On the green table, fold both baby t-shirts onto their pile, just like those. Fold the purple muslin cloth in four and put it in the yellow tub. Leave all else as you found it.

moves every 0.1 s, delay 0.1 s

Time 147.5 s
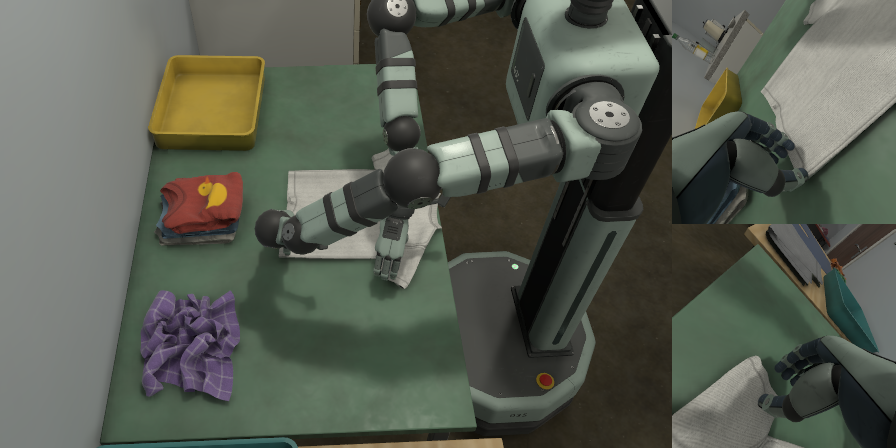C551 R525773445500600500473500404030t513518605i517560605m503561605r489561602e523680524 L471774460500600500503500400024t513479605i517443606m503442606r489442602e526686427

hold
hold
R501502501 L501501501
R501505501 L501503501
R501508501 L502506501
R501510500 L501507501
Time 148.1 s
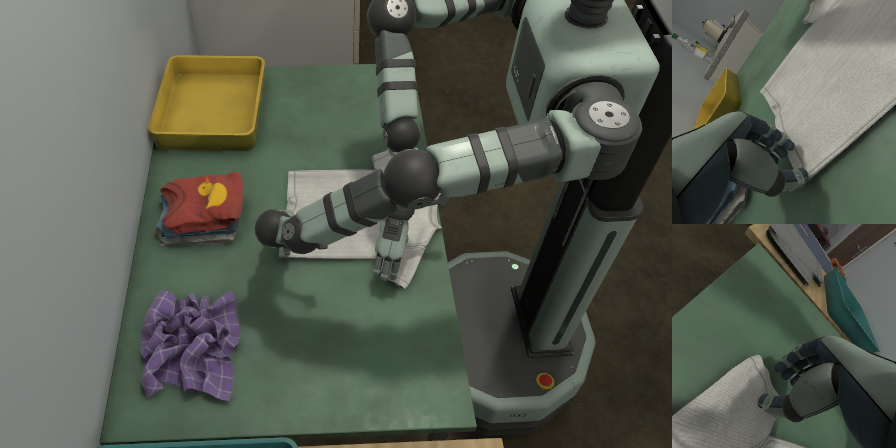C551 R525775445500600500472500404030t513518605i517560605m503561605r489561602e523681523 L471775460500600500503500400024t513479605i517443606m503442606r489442602e526688427

R501511500 L502509502
R501510500 L502509502
R501508501 L502507501
R501506501 L502504501
L502502501
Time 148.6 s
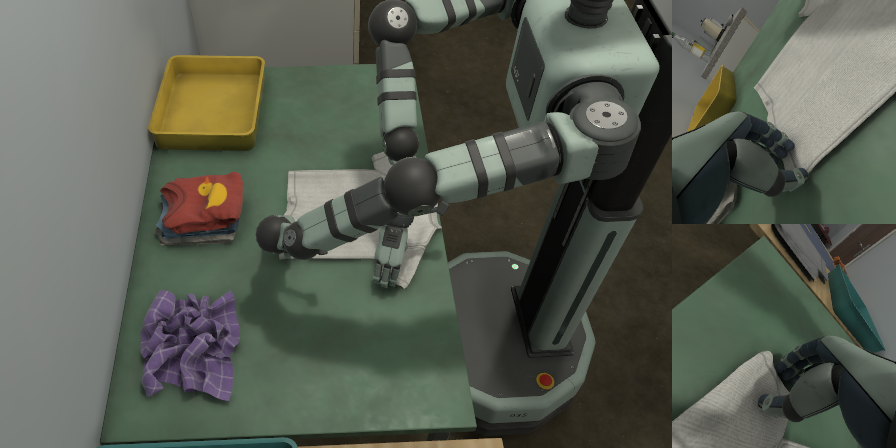C551 R526779444500600500472500404030t513518605i517560605m503561605r489561602e524685522 L471779460500600500503500400024t513479605i517443606m503442605r489442602e527693428

hold
Li501499500
Li501498500
Rt501502500i500499500m500499500r500499500 Lt500498500i500502500m500501500r500501500
Rt500505500i500496500m500496500r500495500 Lt500494500i500504500m500505500r500504500
hold
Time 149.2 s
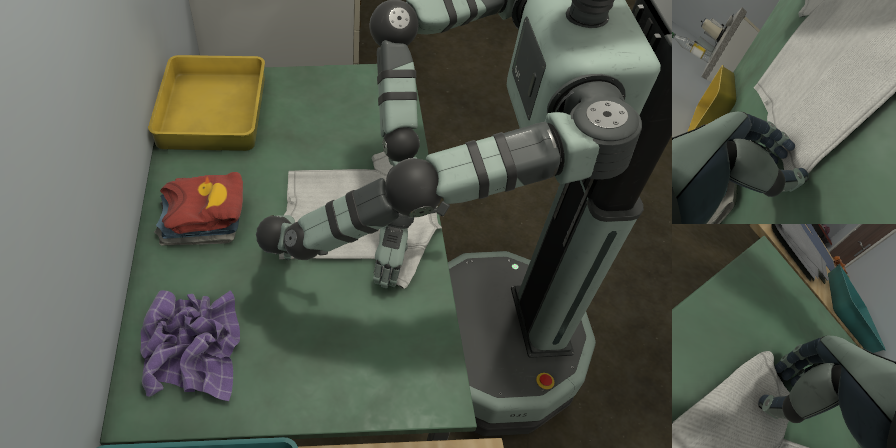C551 R526780444500600501472500404030t512518604i517560605m503561605r489561602e524685522 L471780461500600501503501400022t513479605i518444605m503443605r490443602e527693428

Ri500496500m500495500r500495500 Lt500495500i500505500m500504500r500504500
Rt501505500i500496500m500495500r500495500 Lt500495500i500505500m500505500r500504500
Rt501501500i500496500r500495500 Lt500495500i500505500r500504500
Ri500496500m500495500r500495500 Lt500495500i500505500m500504500r500504500
Ri500496500m500495500r500495500 Lt500495500i500505500m500505500r500505500
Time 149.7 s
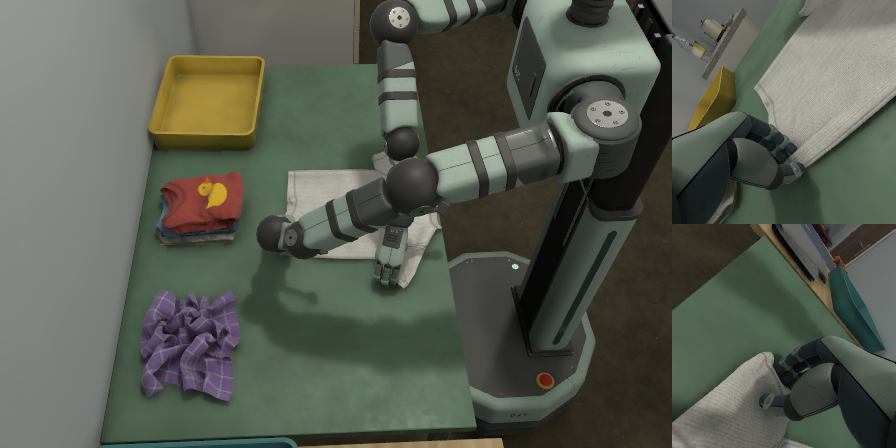C551 R526779444500600501472501404022t512519605i517554605m503554605r489553602e524685522 L471780461500600501503501400008t513471605i518451605m504451605r489449602e527693428

Ri500496500m500495500r500495500 Lt500495500i500505500
Ri500496500m500495500r500495500 Lt500494500i500506500m500505500r500505500
Ri500495500m500495500r500495500 Lt500493500i500507499m500505500r500505500
Ri500495500m500495500r500495500 Lt500492499i500508498m500505500r500505500
Ri500495500m500495500r500495500 Lt500494499i500504499m500506500r500505500
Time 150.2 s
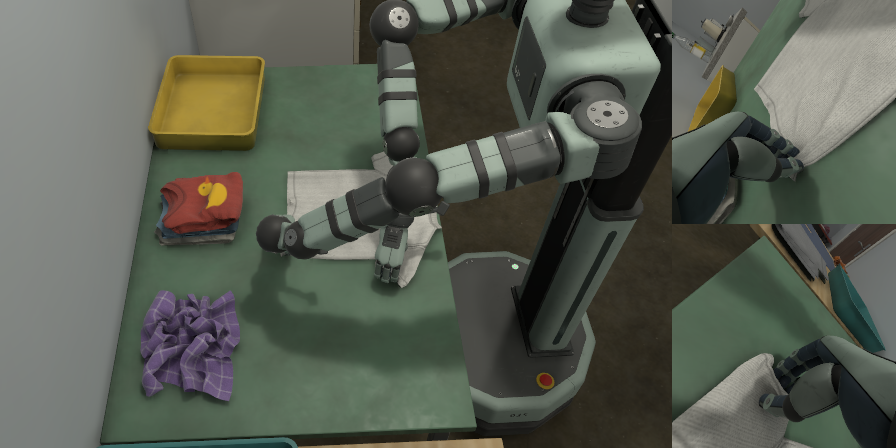C551 R526779444500600501472500404016t512519605i517548605m503547605r489546602e524685522 L471779461500600501503501400001t513468606i518455606m503455606r489455602e527693428

Ri500495500m500495500r500495500 Lt501486496i499508497m500505498r500505500
Ri500495500m500495500r500495500 Lt502473490i498515494m501508496
Ri500494499m500495500 Lt504462482i497522490m501511494
Rt501509499i500496499m500498499 Lt505460479i497524488m501512493
Rt502522494i499490496m500495497
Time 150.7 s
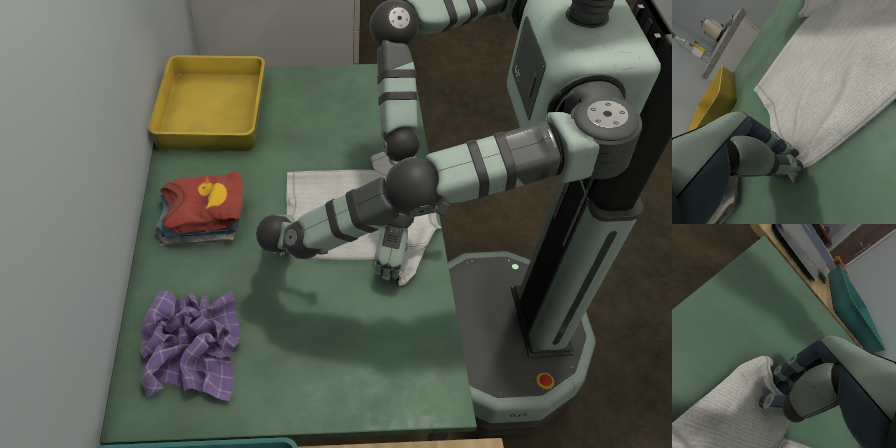C551 R526779444500600501472500404008t512519605i517540605m503539606r489539602e524685522 L471779461499600500503500400000t512467606i517455606m504457606r489461602e527693428

Rt504533488i498485492m501493495
Rt504533486i498484491m501492495
Ri498484491
Rt504531486m502491496
Ri497483491m501490495
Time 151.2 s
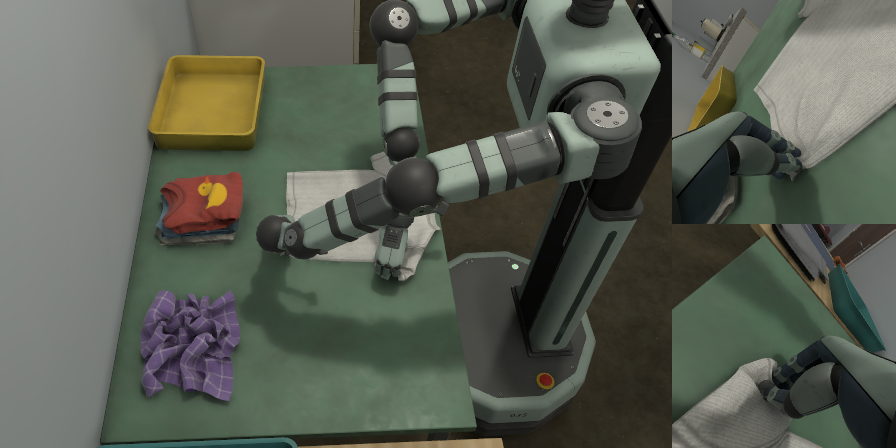C551 R526780444500600500473500404000t512527604i518539604m504539605r489538602e524685522 L471779461500600500503500400000t512466606i519457606m504456606r489461602e527693428

Rt504531485i497482490
Rt504532485
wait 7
R500499501 L502501499
R501495502500499500500 L502500499
R501488502499498500500 L502497499
R501482504499498500500e496489510 L502494499
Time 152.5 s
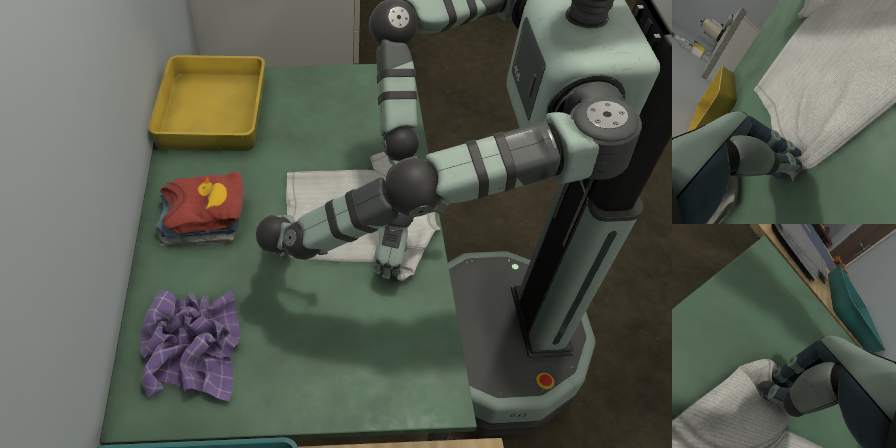C551 R526779445500600501473501404000t513527604i518539604m504539606r489538602e524684522 L471779461500600500503500400000t512466606i519456606m504456606r489461602e527693428

R501479506500497500500 L502492499
R502479508500496500500 L503491500
R502481510500496500500 L503492501
R502483511500496500500 L502493502
R501485514500495500500 L501494503
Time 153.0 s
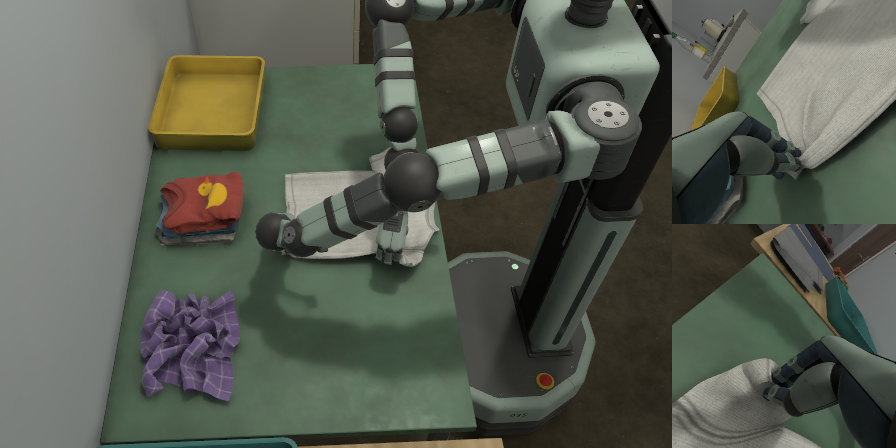C551 R526768448500600500479500402000t513527604i518539604m504539606r489538602e522675529 L471776460500600500503500400000t511465606i519457606m504456606r489461602e526688427

R501487518500495500500 L502494505
R501488522500495500500 L502494506
R502489523500494499500 L502495507500501500500
R502490524500494499500 L502496508
R502493525500494500500 L502497508500501500500
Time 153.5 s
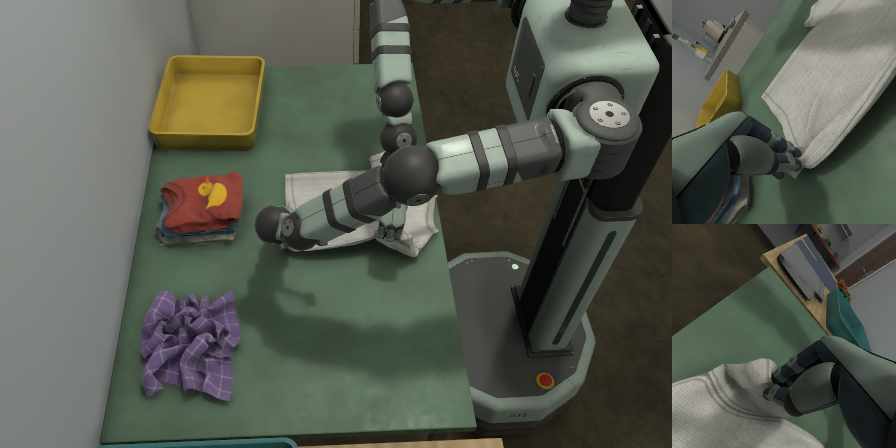C551 R526762458500600500489500401000t513527604i518539604m504539606r489538602e521668539 L471773462500600500503500400000t511465606i519457606m504456606r489461602e526686428

R501495524500494500500e499497524 L502497508
R501498523500494500500 L502498508
R502502523499494500500 L502499508500501500500
R502506523498494500500 L502501507
R501509523497494500500 L502502507500501500500
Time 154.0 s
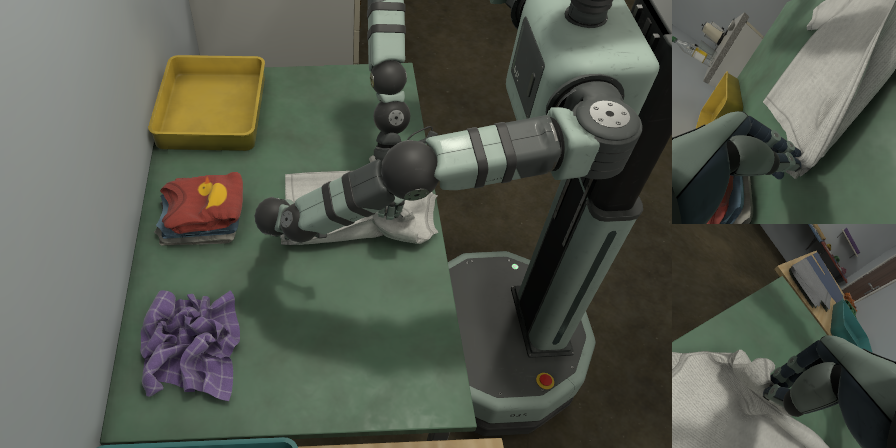C551 R526761471500600499500499400000t513528604i518539604m504539606r489538602e521667551 L471773466500600500501500400000t511465606i519457606m504456606r489461602e526686430

R502512522496494500500 L502502507
R502513520496495500500t504532485 L501502507
R501514519496495500500 L501503507
R501515517495495499500 L502504506
R502517515495495499500 L502504506
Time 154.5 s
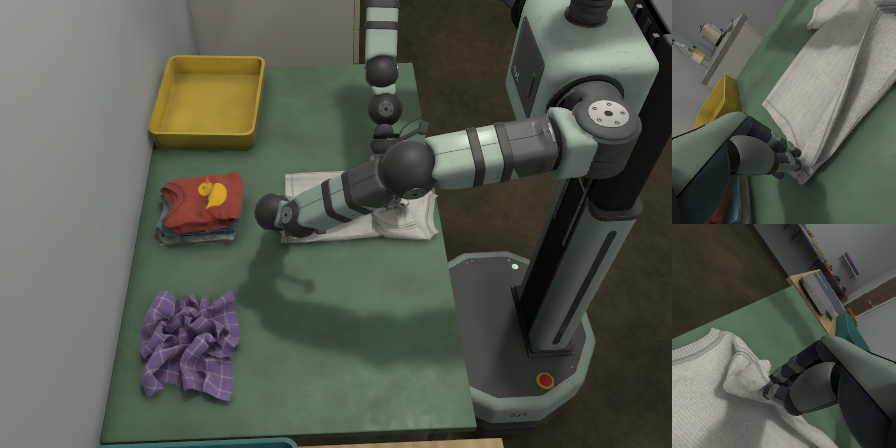C551 R526767480501600492509492401000t513528604i518539605m504539606r489538602e521672560 L471775469500600500501500400000t511465606i519457606m504456606r489461602e526688432

R502516512495495500500m501489493 L502504505
R501515510496496500500t503532484 L502504504
R501513507497498499500 L501503503500501501500
R501509504497499499500 L501502502
R501504502498499500500 L502501501500500500500
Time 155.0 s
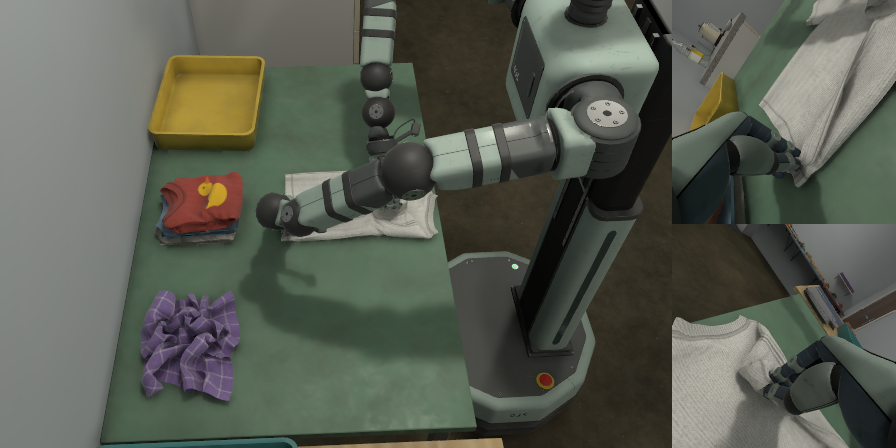C551 R527776486503599484516484403000t513528604i518540605m503539606r489538602e522681566 L471777472500600500500500400000t511465606i519457606m504456606r489461602e526691434

hold
hold
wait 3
R501499499 L502499499
hold
L502499499
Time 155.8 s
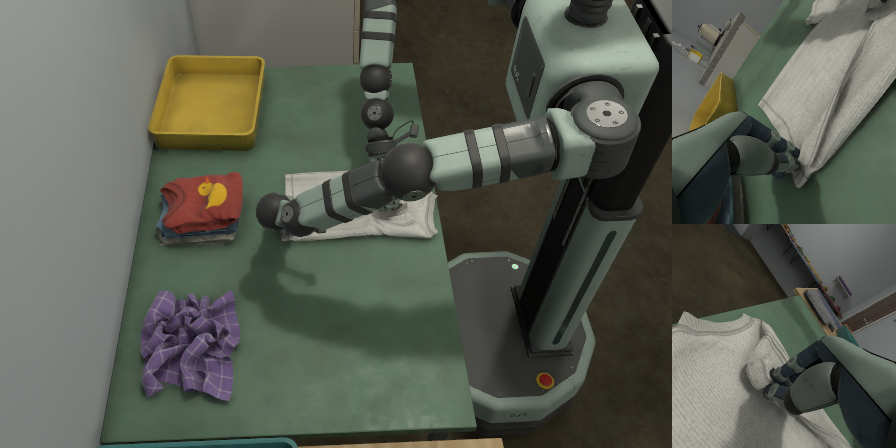C551 R527776486503598483517482403000t513528604i518540605m503539606r489538602e522681566 L471778472500600500500500400000t511465605i519457606m504456606r489461602e526691434

hold
hold
R500500497 L502499499
R500501494499501500500 L502500499
R501501493498502500500 L502500498
R501500493498502500500
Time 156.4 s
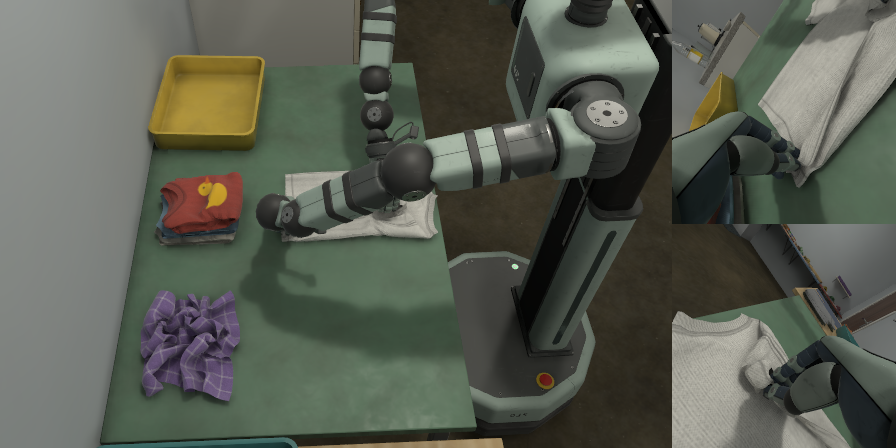C551 R527776485503598482517482403000t513528604i518540605m503539606r489538602e522681565 L471778472500600500500500400000t511465605i519457606m504456606r489461602e526691434

R501500493498502500500 L502499499
R501500493 L502500499
R501500496499501500500
hold
hold
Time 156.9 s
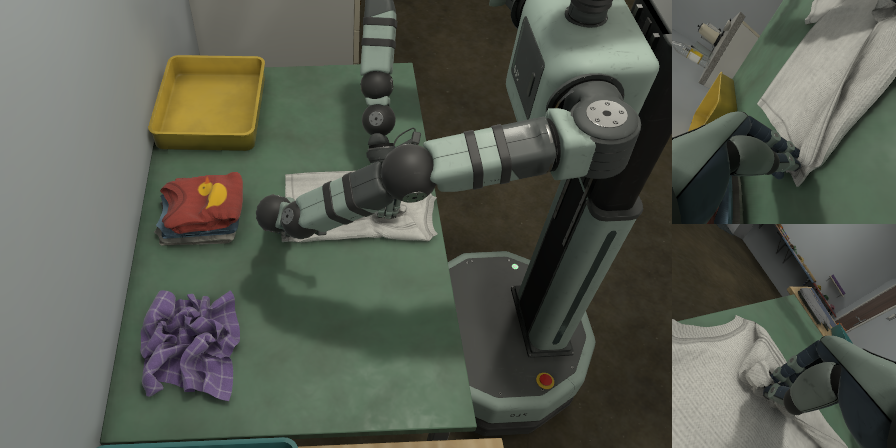C551 R527777482503598479514479403000t513528604i518540605m503539606r489538602e522683564 L471778471500600500500500400000t511465605i519457606m504456606r489461602e526691434

Rt503531486m502490494 L502499500t506463481i496521489m501512494
R501499500501500500500t502521491i498492495m501499497r499507501 Lt504476490i497511495m500503497r499493501
R501499501t500500499i500512502m500514500r499517502 L502499501t503502498i499491501m500487500r499483502
R501499501501500500500t499483501i500526502m500524500r499528501 L502499502t503523500i500479500m502478500r498472501
R501500502502500500500t500478501i502523500m501527500r500520500 L501499503t504527500i501477500m501483500r500476500
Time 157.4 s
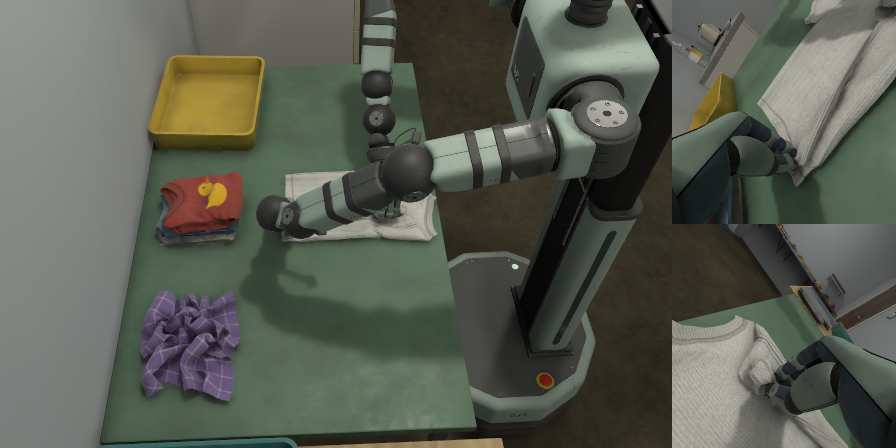C551 R527777482503598480513480403003t513530603i516546606m503546605r488549604e522683564 L471778471500600500500500400000t509463604i517454606m502450606r488451604e526691434

R501499502m501517499r501511499 L501499503t503527499i500483498m501487499r501486498
R501499503t500492499i500508498r501506498e501501504 L502498504t501513499i500490499m501493499r502495498
R501499504501500501500 L502498504t500504499
R501499504502500501500t500501500i500502500 L502498505i500498500m500498500
R501499504502500500500 L502498505t499499500r500499500
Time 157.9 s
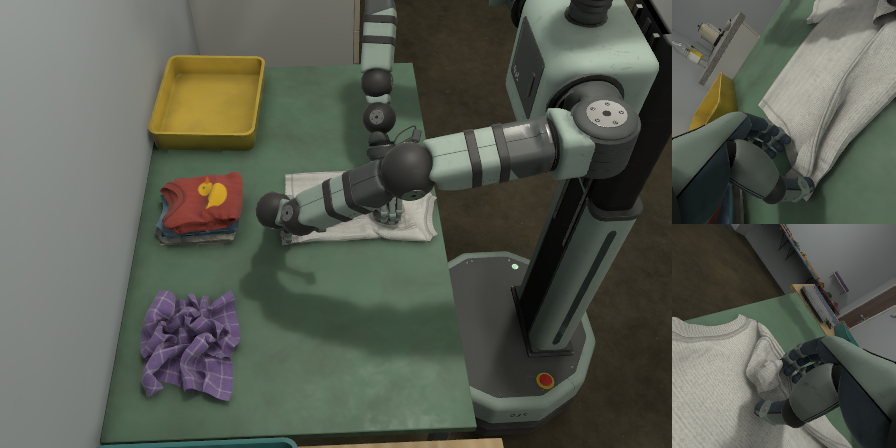C551 R527776484502598483514482403044t513511604i517568605m504568605r489567602e522683565 L471778473500600500500500400045t513490604i518432605m503432605r490433602e526691435

R501499505 L502498505
R501499506501500500500i500499500 L502498505
R501498506502500501500 L502498506
R501498506 L501498506
R501499507502500500500 L501498508
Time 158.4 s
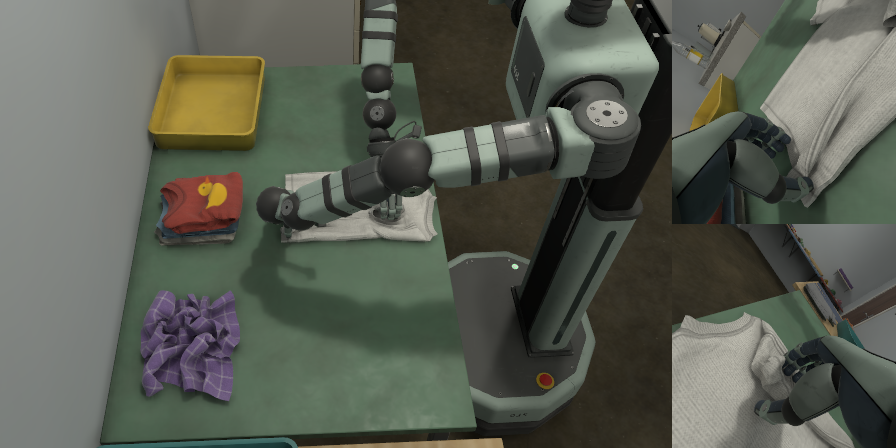C551 R527776486502599486514485402044t513511605i517568605m504568605r489568602e522681566 L471777476500600500500500400045t512489604i518432605m503432605r490432602e526691436

R501499510 L502498510
R501498514502501500500 L502497512500498500500
R501497517502501501500 L502496513
R501496517502502501500 L502493513500497500500
R501493517502503500500 L502491511500496500500
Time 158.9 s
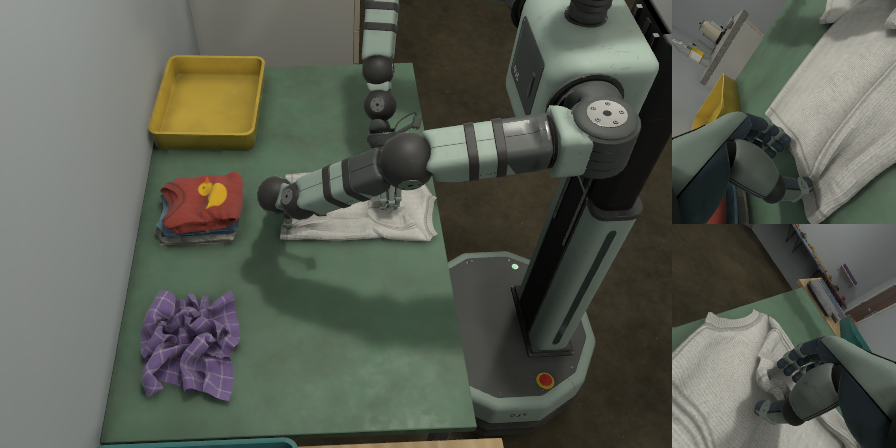C551 R527775493501599489513489401044t513511605i517567605m504568605r489568602e523678570 L471776482500600500502500400045t512489604i518432605m503432605r490432602e525690439

R501485517503506500500 L503484508500494501500
R500479517504508500500 L505479507500493500500
R500478518504509500500 L507477505500493500500
R499480520503508500500e513483522 L509481502500494500500
R494482523503508500500 L511483499500496500500
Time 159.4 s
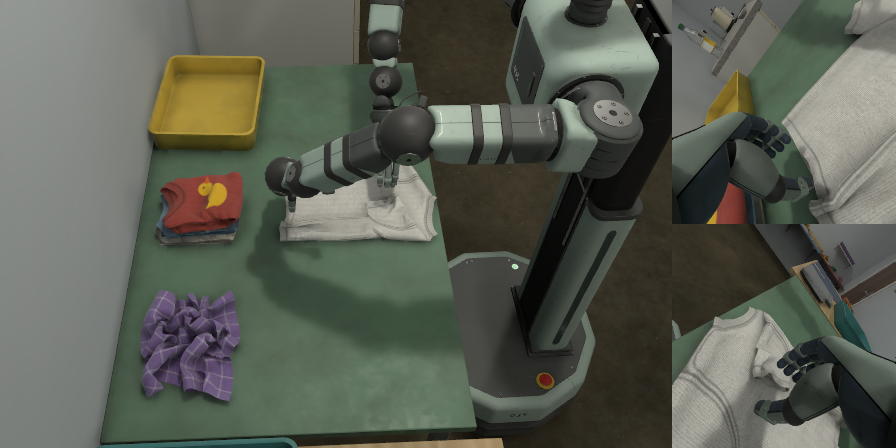C551 R526767503500600495500495400044t513511605i517567605m504568605r489568602e527669578 L472767486500600500514500401045t512489604i518432605m503432605r490432602e525677440

R488484526502507500500 L513485497500497500500
R483486528502507500500 L517486495500497500500
R479487529502506500500 L521487493
R474487531502506500500 L524488491500498500500e506477489
R470488533502506500500 L527489489
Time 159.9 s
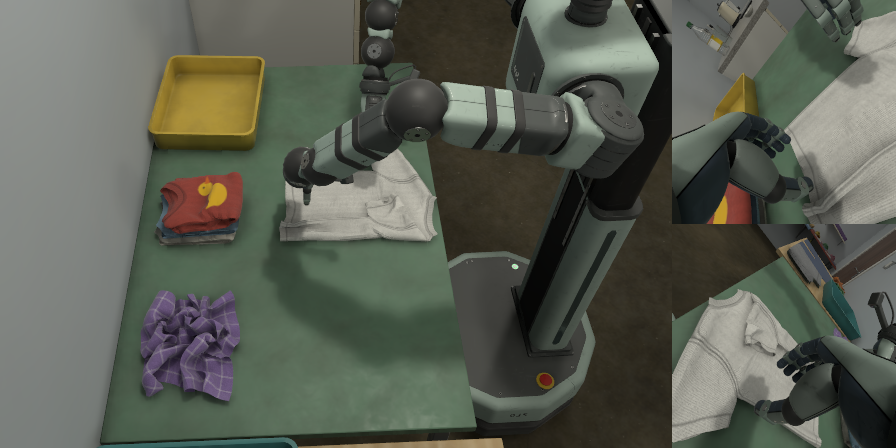C551 R515758520500600498486498401044t513511605i517567605m504568605r489568602e538660591 L482759483500600500520500402045t512489604i518432605m503432605r490432602e527660437

R467490535501506500500 L529491486500499500500
R467492535501505500500 L529493485
R479495522501503500500 L519496490
R493498508 L508498496
hold
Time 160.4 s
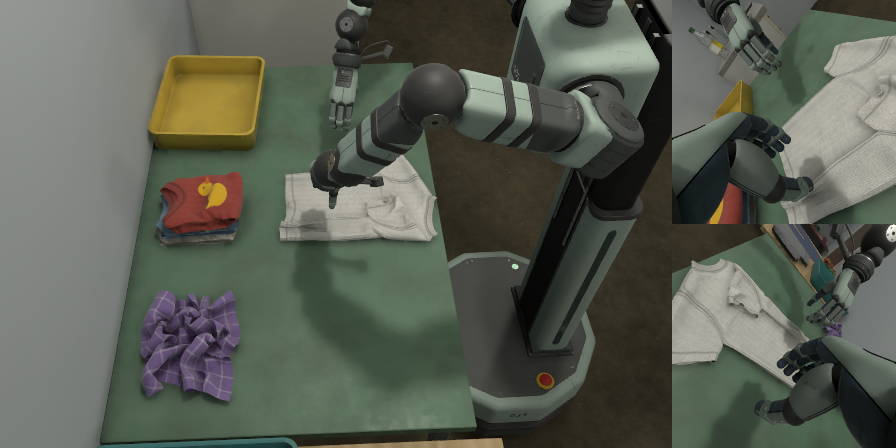C551 R503755534500600500479500402044t513511605i517567605m504568605r489568602e542658595 L493756478500600500521500402045t512489604i518432605m503432605r490432602e531652433

R501499499500500500500
hold
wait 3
R501499498 L500500499
L500500498
hold
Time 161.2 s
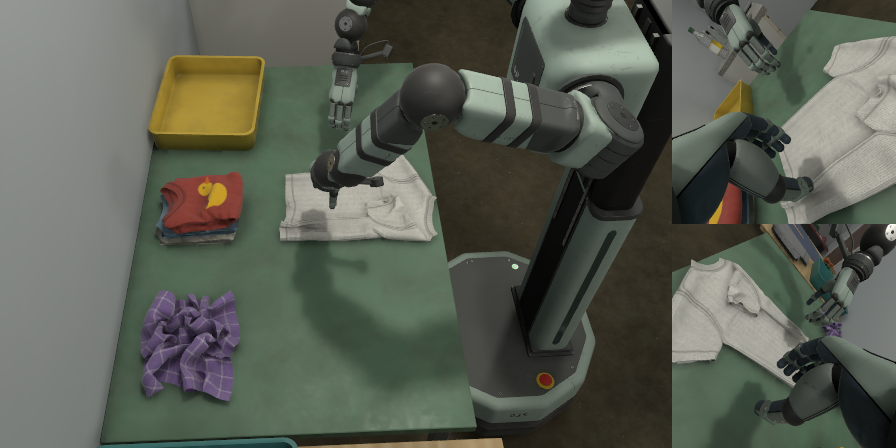C551 R502755533500600500479500402044t513511605i517567605m504568605r489568602e542658595 L492757478500600500521500402045t512489604i518432605m503432605r490432602e531652433

hold
hold
R497500499t500504500i500497500m500497501r500497500 L507499501t500496500i500504500m500504500r500503500
R493500499500499500500t500505500i500495500m500494501r500495500 L514499503500499500500t500495500i500505500m500505500r500505500
R487500498500498500500t500505500i500495500m500493500 L522500506m500505500
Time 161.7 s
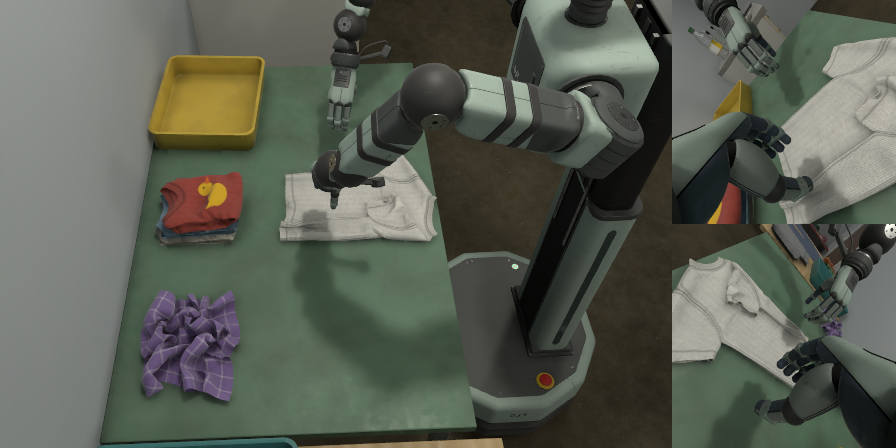C551 R501755533500600500479500402041t513513605i517566605m504566605r489567602e542658595 L494757478500600500521500402042t512488604i518434605m503434605r490433602e531651433

R483501497500497500500t500505500i500495500r500495500 L528500509501498500500t500496500i500505500m500505500r500505500
R480502495500497500500t500504500i500495500m500495500r500495500 L533500513501498500500i500501500m500501500
R478502493500497501500t500504500i500495500r500495500 L535500516500498500500t501488498i500506499m500503499
R478503492500497501500t500504499i500498500m500499500 L534501518500498500500t500499500i500501500m500501500
R479504492500497500500t501512498i500494499m500497499 L530501519500498500500t500496500i500503500m500502500
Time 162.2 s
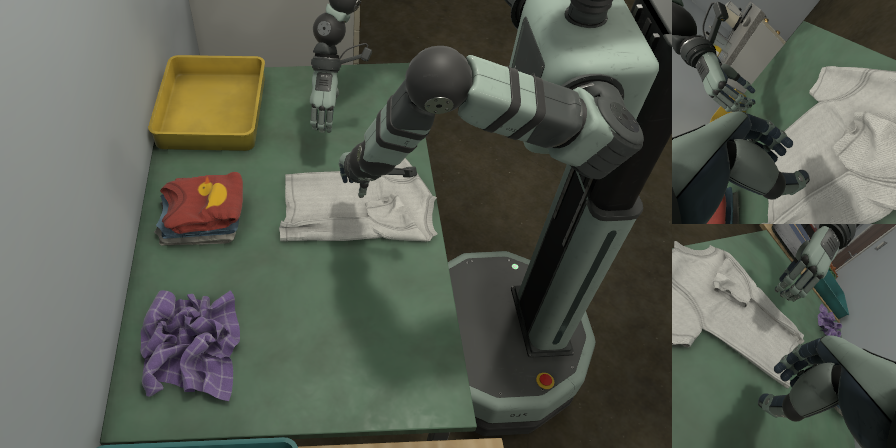C551 R491757531500600500485500401027t513519605i517558605m504558606r489559602e536660589 L509757485500600500524500403027t513479604i518440605m503439605r490439602e533647436

R481505491500497500500t499500500i500499500m500499500 L525501521500498500500t499504501i500499501m500500501
R483505490500497500500t500505499i500496499m500497499 L521502522500497500500
R485506488500496500500t499496501i500502501m500501501 L517503525500497500500
R485506486500496501500m500501500 L515504528501497500500t500501500
R487507484500497501500 L512506531501497500500
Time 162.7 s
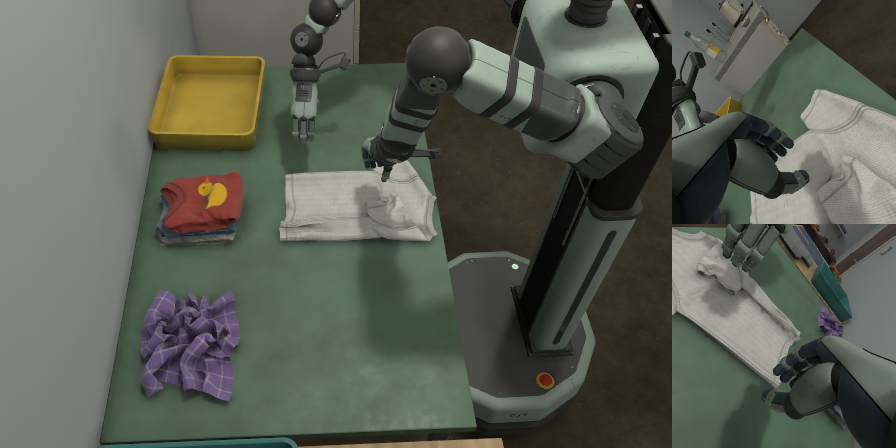C551 R481760526500600500491500400020t513524604i517556605m504557605r489558602e529665579 L521758498500600500529500404029t512482604i518440605m503439606r490439602e533646445

R488508481501497500500i500501500 L511508534500497500500
R489510479501497500500t500499500 L509510537500497500500e496516521
R490510479500497501500 L508512536e491525509
R491512481500497501500 L506513533500498500500e490529505
R493514483500498500500 L505514530e491531505
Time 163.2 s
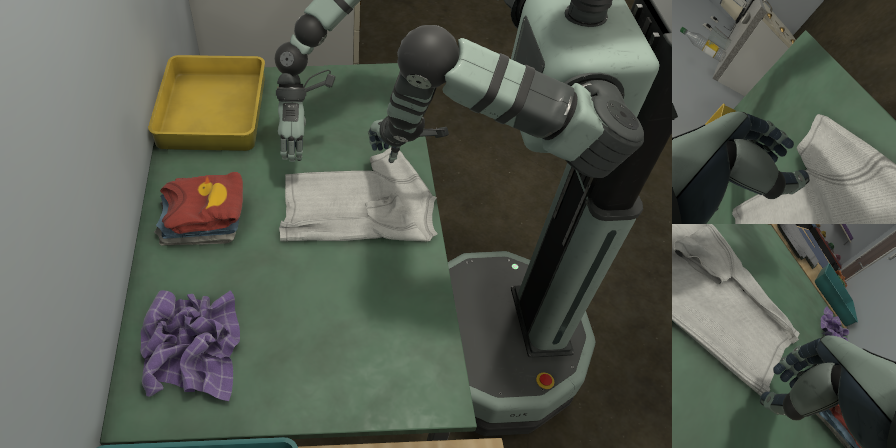C551 R474766515500600500498500400024t512521605i517558606m504558605r489558602e522674566 L525765518501600500534500406030t512482604i518440605m503439606r490439602e530656457

R495514487500499500500 L504515525e492531503
R497514490500499500500 L503517520501500501500e494531505
R498512493 L502515514e496525503
R499509495500499501500 L502510509e497520501
R500504497 L502505504
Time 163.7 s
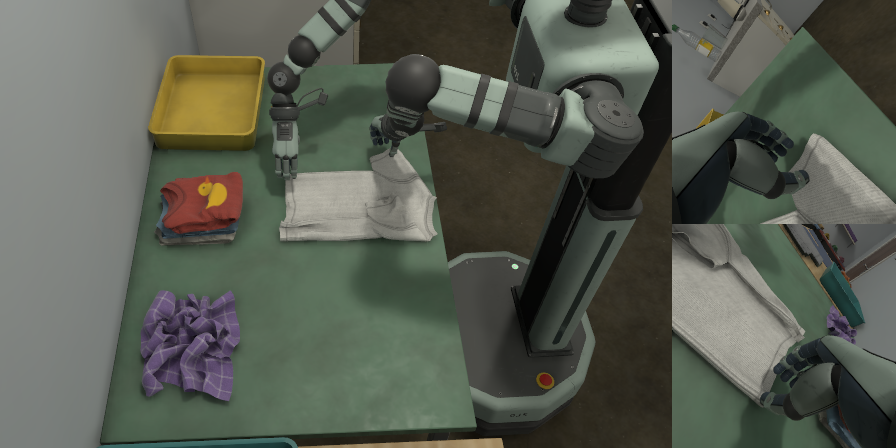C551 R472773510500600500500500400024t512521605i517558606m504558605r489558602e521681561 L526772528500600500534500406030t512482604i518440605m503439606r490439602e528668459

hold
hold
R502499500 L501499499
hold
R501501499 L501501499
R501504499 L501504498e498509496
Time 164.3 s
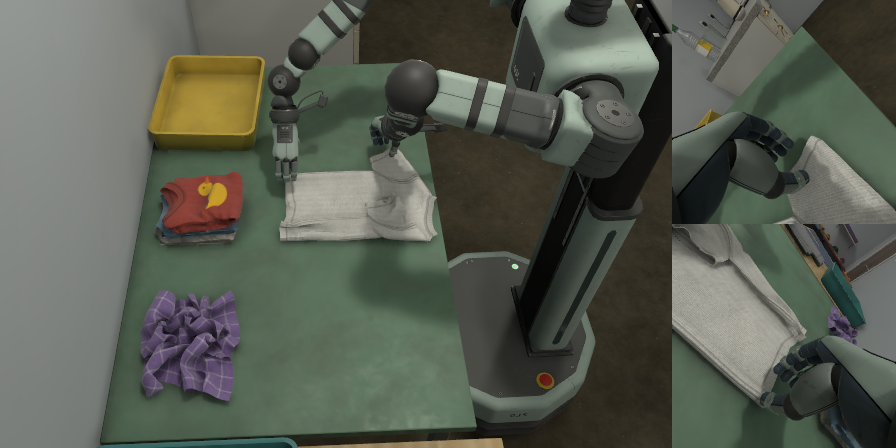C551 R472774510500600500500500400024t512521605i517558606m504558605r489558602e521682560 L526773529500600501534501406030t512482604i518440605m503439606r490439602e528671459

R502507499 L501507498e497514494
R502509498 L500509498e497515492
R502510498 L500510499500500500500e498515496
R502509498 L501510498e499512500
R503507499 L501508498
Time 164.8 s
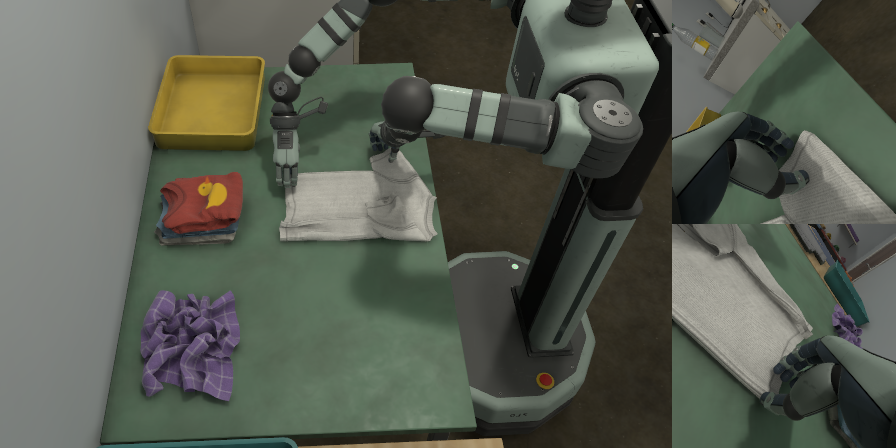C551 R472779509500600500500500400024t512521605i517558606m504558605r489558602e521686558 L526778528500600500534500406030t512482604i518440605m503439606r490439602e527677457

R502505499 L501505499
L501502499
Li500499500
hold
Rm499500501
Rt500502500i500498500m499499501r500499500 Lt501499500i500502500m500503499r500501500
Rt500505500i500495500m500496500r500495500 Lt500496500i500505500m500506499r500504500
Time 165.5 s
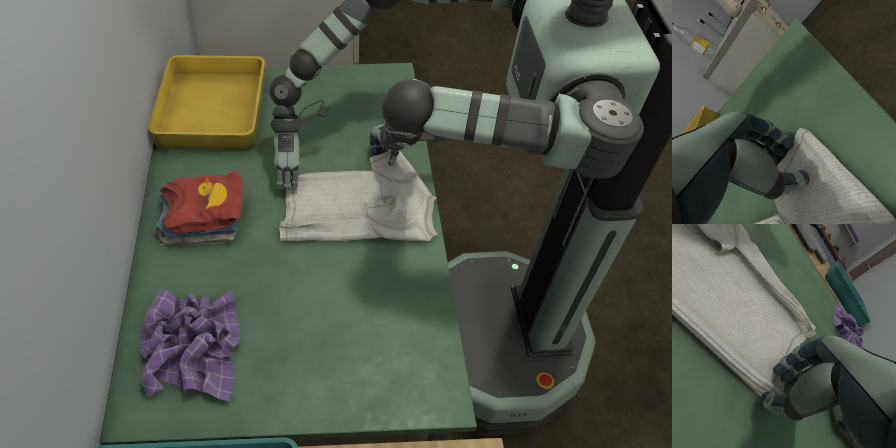C551 R472780509499600499500499400023t512521605i517557605m503557605r489558602e521687558 L526779528500600501534501406029t512482604i518440605m503440606r490439602e527678457

Rm500495500 Lm500506500
Rt500505500i500495500m500495500r500495500 Lt500496500i500505500m500505500r500504500
Rt500505500i500495500m500495500r500495500 Lt500496500i500505500m500505500r500504500
Rt500505500i500495500m500495500r500495500 Lt500496500i500505500m500505500r500504500
Rt500505500i500494500m500495500r500495500 Lt500496500i500505500m500505500r500504500
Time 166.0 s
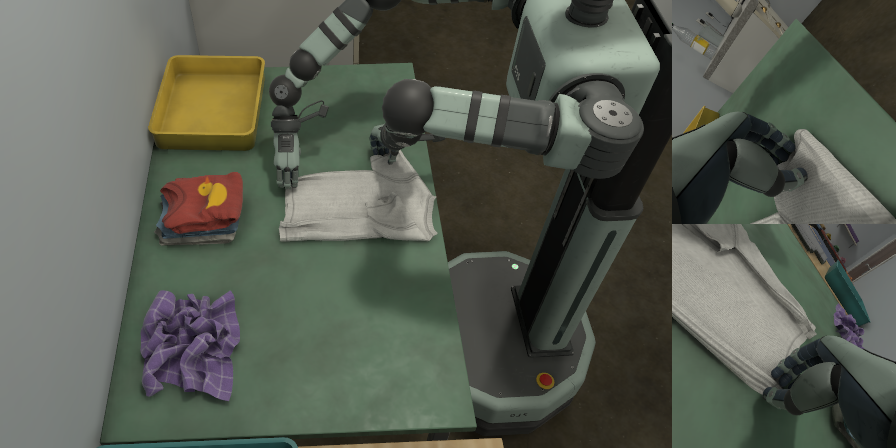C551 R472780509499600499500499400011t512527605i517551606m503551605r489551602e521687558 L526779528500600501534501406019t512478604i517446605m503447605r490445602e527678457

Rt500505500i500494500m500495500r500495500 Lt501496500i500506500m500505500r500504500
Rt500506500i500494500m500495500r500495500 Lt501496500i500506500m500505500r500504500
Rt500506500i500493499m500495500r500495500 Lt500495500i500506500m500505500r500504500
Rt500507500i500492498m500495500r500495500 Lt500495500i500506500m500505500r500504500
Rt500508499m500494500r500495500 Lt500495500i500506499m500505500r500505500
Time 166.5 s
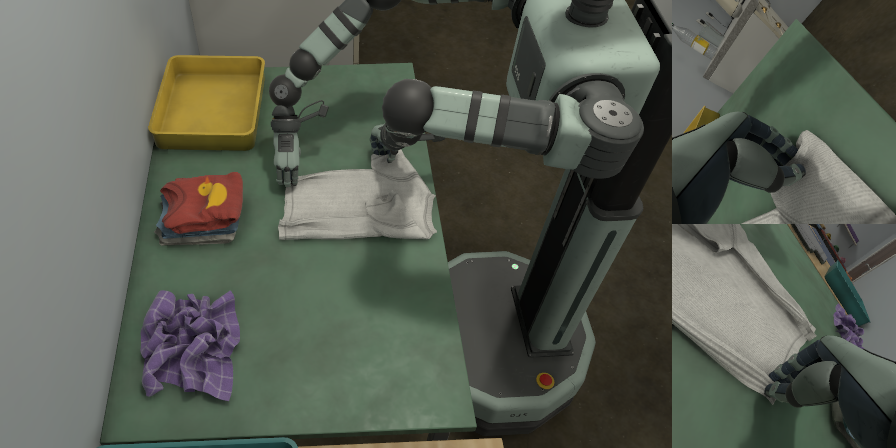C551 R472780509499600499500499400001t512532606i518545606m503545606r489544602e521687558 L526779528500600501534501406007t512474605i518453606m503455605r490450602e527678457

Rt500504498i500494498m500493499r500495500 Lt500494500i500507499m500506500r500505500
Rt502520494i499489496m501493497 Lt500494499i500506498m500506499r500505500
Rt503532487i498482492m501491495 Lt500495499i500504499m500503499r500505500
Rt505541479i497478488m502489493 Lt501485495i499508497m501505497r500506500
Lt503473488i498514493m501508495r500505500
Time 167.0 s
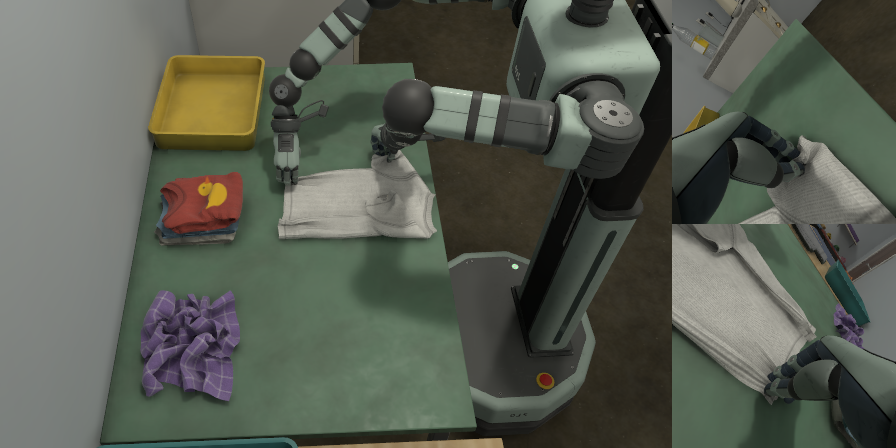C551 R472780509499600500500500400000t513534606i518543606m502541606r489538602e521687558 L526779528500600501534501406000t512471605i518458606m503459606r489458602e527678457

Ri497477488m502490494 Lt505465482i498519490m501511494
Rt505538480
hold
hold
Li498520490
hold
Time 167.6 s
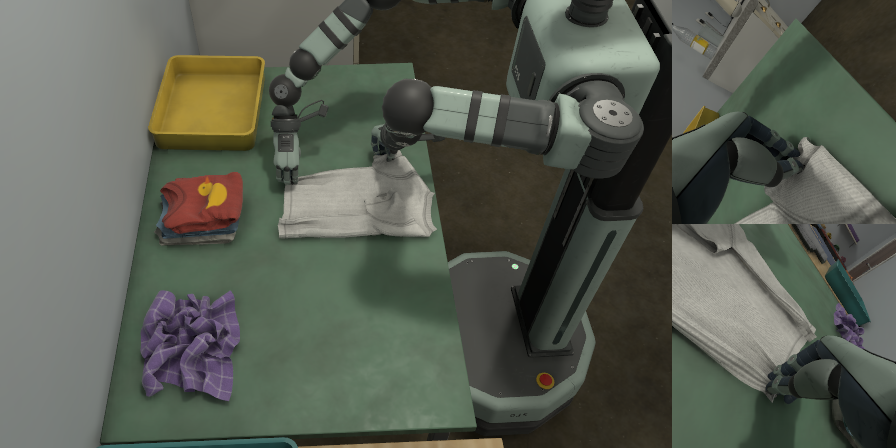C551 R472780509499600500500500400000t513535606i519544606m503540605r489538602e521687558 L526779528500600501534501406000t513469605i518458606m505459606r489462602e527678457

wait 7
R502500500 L501498498
R502498501 L501494498500501500500
R502496502 L502487498500502500500
R502493502 L502482497500502500500
R502491501 L502479495500503500500
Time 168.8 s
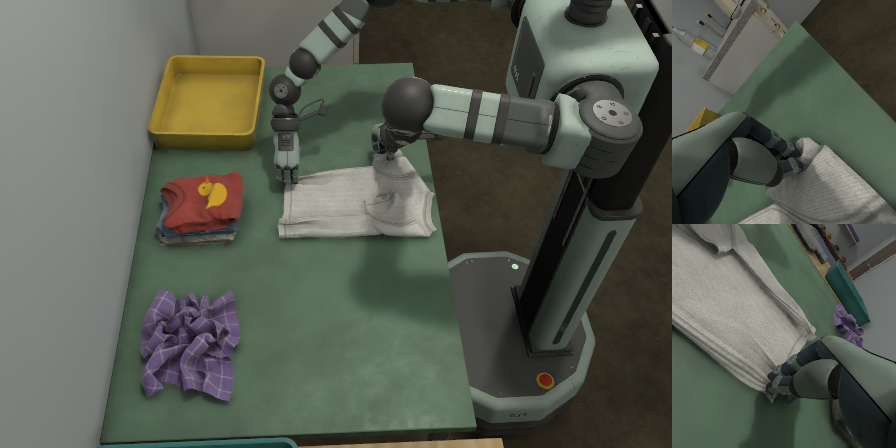C551 R472779510500600500500500400000t513535606i519544606m503540605r489538602e521686559 L526776527500600500533500405000t513469605i518458606m505459606r489462602e527674456

R502490500 L502479494500504500500
R501492499 L502481492500504500500
R501493498 L502484490500504500500
R501494497 L501486487500505500500
R501494496 L501487483500506500500
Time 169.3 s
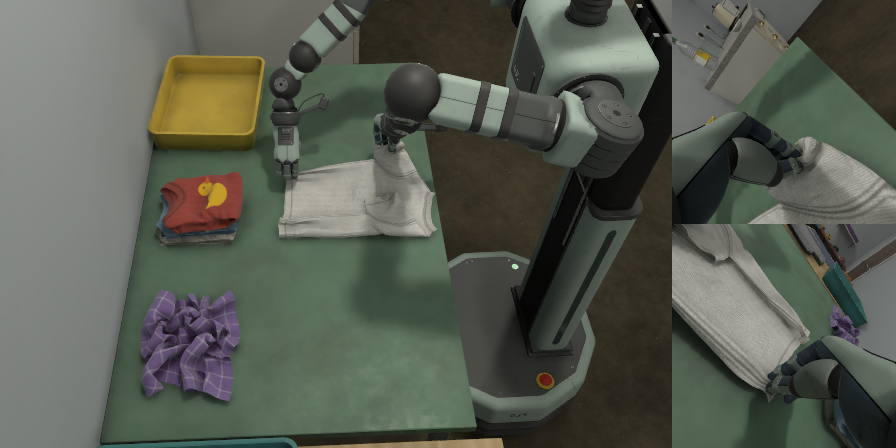C551 R472775510500600500500500400000t513535606i519544606m503540605r489538602e521683560 L527767524500600500527500404000t513469605i518458606m505459606r489462602e527666452

R501495494500499500500 L502488479500506500500
R501495492 L502489477500506500500
R501496492 L501491475500506500500e501492476
R502497492 L501493475500506500500e501495475
R501498493500499500500 L501496476500506500500
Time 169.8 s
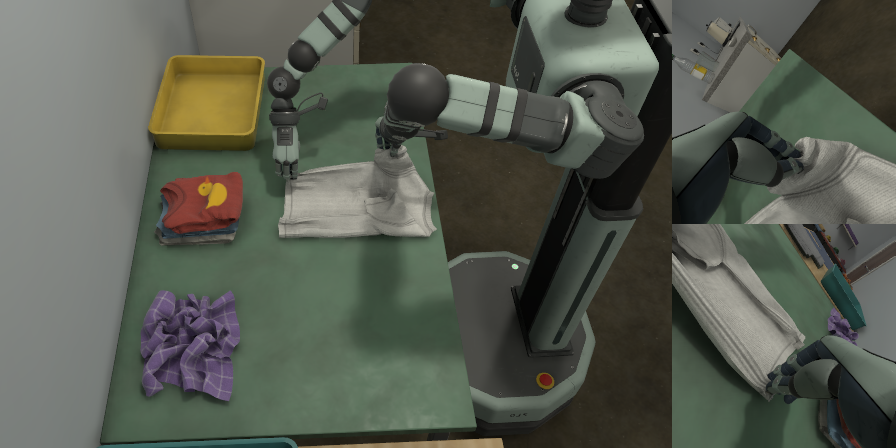C551 R472773507500600500501500400000t513535606i519544606m503540605r489538602e520681558 L527761514500600500516500401000t513469605i518458606m505459606r489462602e527660442

R501498493 L501499477500506500500
R501500493 L501503478501506500500
R502501493500499500500 L501505478502506500500
R501502493 L501508477503506500500
R501502493 L501510477503506500500
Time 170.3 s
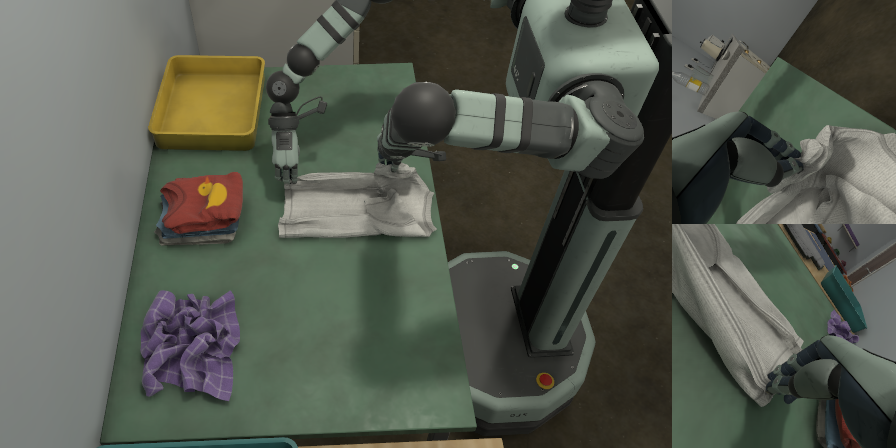C551 R472773503500600500502500400000t513535606i519544606m503540605r489538602e520682556 L527761502500600502505502400000t513469605i518458606m505459606r489462602e528659431

R501503493 L501511479504505500500
R502503493500499500500 L500511481505504500500
R502503494 L501513483505503500500
R501504494 L501515485506503500500
R501505495 L501515488507503500500
